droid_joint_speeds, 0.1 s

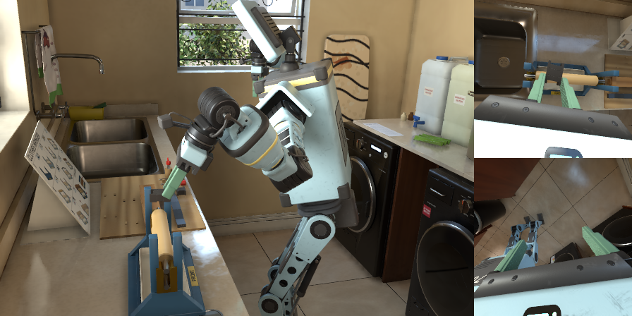R joints 140 86 -85 134 -59 116 -125, 248 -376 294, 0 0 -100, 0 -100 0, 110. L joints -34 71 103 72 71 -105 -25, 191 816 286, 48 16 -86, 33 -94 1, 30. Torso joints 483. Base. Camera -174 1678 666, 23 -92 -31, -97 -25 3

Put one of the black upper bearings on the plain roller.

[0.00, 0.00, 0.00, 0.01, 0.01, 0.00, 0.01, 0.00, 0.00, 0.04, 0.01, -0.55, -0.27, 0.27, -0.24, 1.00, 0.000, 0.000, 0.000, 0.00]
